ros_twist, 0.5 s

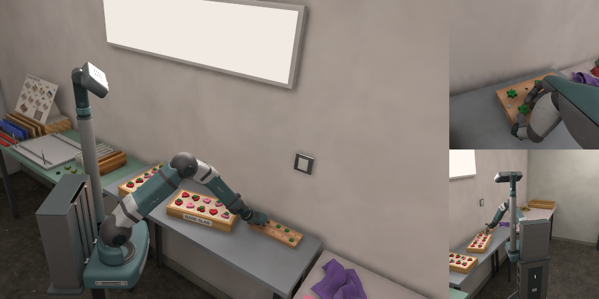R 639 322 15, 4 46 -89, 100 -9 0, 13, tips 17 27 106, 17 67 108, 6 43 74. Camera 366 -966 1081, 6 89 -46, 100 -4 6

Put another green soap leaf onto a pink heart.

twist: {linear: {x: -0.001, y: -0.001, z: -0.002}, angular: {x: 0.00, y: 0.00, z: 0.00}}
gripper: {position: 0.005}
thumb: {thumb_x: 0.003, thumb_y: 0.009, thumb_z: 0.000}
index: {index_x: 0.002, index_y: -0.017, index_z: 0.000}
middle: {middle_x: 0.000, middle_y: 0.000, middle_z: 0.000}
